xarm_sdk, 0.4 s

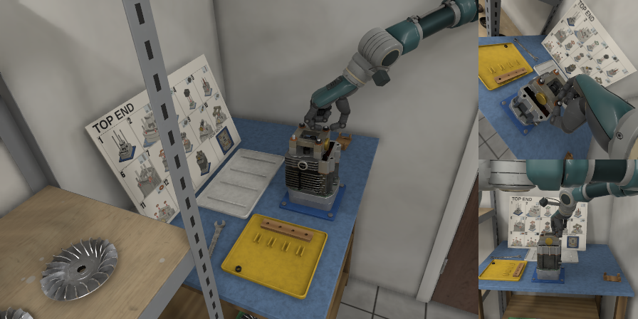R 472 -247 1001, 3 1 -100, 93 37 3, 8, tips 17 30 107, 18 64 108, 6 44 74, -10 40 66, -21 39 60. Base. Camera 307 493 1443, 41 -72 -57, -90 -43 -10
arm.set_servo_cartesian([472.0, -247.4, 1001.1, 178.2, 0.1, 111.5])
arm.set_gripper_position(75)
arm.move_thumb(17.2, 30.3, 106.6)
arm.move_index(17.9, 63.9, 107.5)
arm.move_middle(6.1, 43.5, 74.0)
arm.move_ring(-9.9, 40.4, 66.2)
arm.move_little(-21.4, 38.7, 59.8)
base.move(0.0, 0.0, 0.0)

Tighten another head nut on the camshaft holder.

arm.set_servo_cartesian([472.8, -247.8, 1001.8, 177.6, -0.4, 140.9])
arm.set_gripper_position(77)
arm.move_thumb(17.2, 30.4, 106.6)
arm.move_index(17.9, 63.7, 107.4)
arm.move_middle(6.0, 43.8, 73.6)
arm.move_ring(-10.0, 40.2, 65.3)
arm.move_little(-21.0, 39.2, 59.5)
